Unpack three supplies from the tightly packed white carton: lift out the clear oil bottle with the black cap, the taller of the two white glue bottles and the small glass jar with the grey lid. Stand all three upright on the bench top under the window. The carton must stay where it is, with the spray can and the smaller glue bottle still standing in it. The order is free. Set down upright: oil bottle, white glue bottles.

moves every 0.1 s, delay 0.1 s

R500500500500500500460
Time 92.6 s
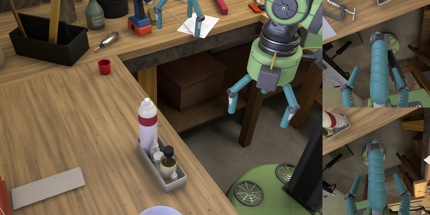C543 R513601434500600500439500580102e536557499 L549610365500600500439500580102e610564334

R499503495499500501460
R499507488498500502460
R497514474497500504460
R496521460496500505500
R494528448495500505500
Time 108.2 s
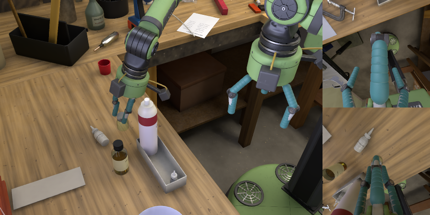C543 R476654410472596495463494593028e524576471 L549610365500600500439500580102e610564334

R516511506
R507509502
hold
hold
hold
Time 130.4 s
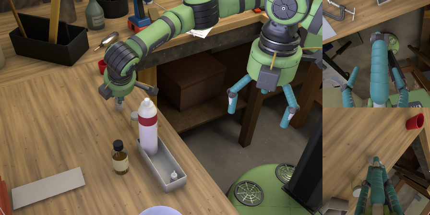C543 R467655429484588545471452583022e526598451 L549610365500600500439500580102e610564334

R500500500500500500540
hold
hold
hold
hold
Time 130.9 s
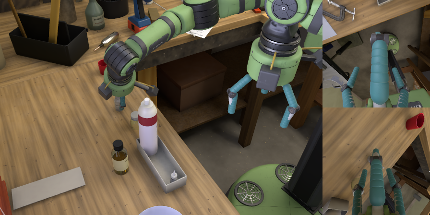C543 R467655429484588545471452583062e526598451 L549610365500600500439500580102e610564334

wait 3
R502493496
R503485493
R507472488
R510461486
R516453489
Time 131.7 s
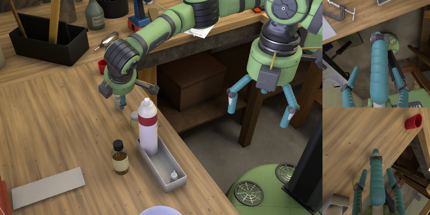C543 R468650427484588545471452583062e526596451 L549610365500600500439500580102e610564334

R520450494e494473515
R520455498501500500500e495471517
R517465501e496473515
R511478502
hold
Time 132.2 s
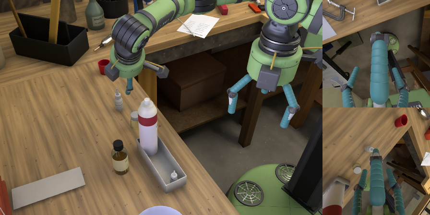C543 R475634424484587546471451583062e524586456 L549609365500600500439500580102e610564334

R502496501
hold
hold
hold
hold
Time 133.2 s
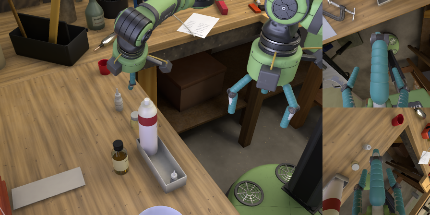C543 R476632425484587546471451583062e524585456 L549610365500600500439500580102e610564334

done
